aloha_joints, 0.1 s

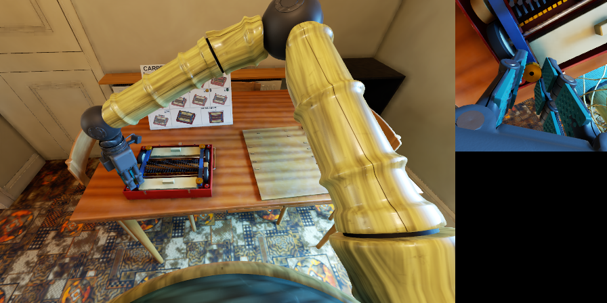R joints 116 1 67 103 -67 -63 -38, 564 245 859, 0 1 -100, -77 -64 -1, 22. Torso joints 521. Base. Head -8 44. Camera 131 -12 1373, 71 -11 -70, -15 -99 0
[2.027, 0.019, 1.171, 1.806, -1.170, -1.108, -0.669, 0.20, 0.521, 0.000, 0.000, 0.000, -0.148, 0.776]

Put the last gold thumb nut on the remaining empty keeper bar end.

[2.027, 0.018, 1.170, 1.806, -1.172, -1.105, -0.667, 0.00, 0.522, 0.000, 0.000, 0.000, -0.148, 0.776]
